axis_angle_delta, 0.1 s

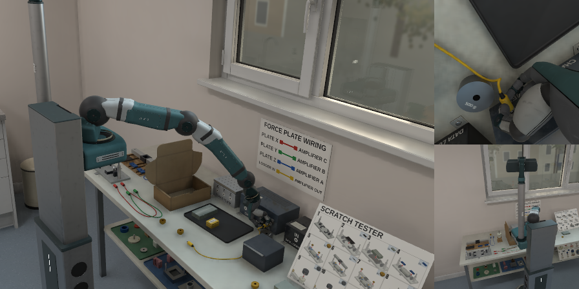R 629 -413 34, 36 -75 -56, 9 62 -78, 3, tips 18 34 106, 18 59 107, 6 45 64. Base. Camera -642 -1431 1012, 64 69 -36, 75 -66 6

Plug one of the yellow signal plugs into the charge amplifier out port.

position: 0.4 0.0 0.0; gripper: 0.0; thumb: 0.0 0.3 -0.1; index: 0.1 -0.3 -0.2; middle: 0.0 0.0 0.0
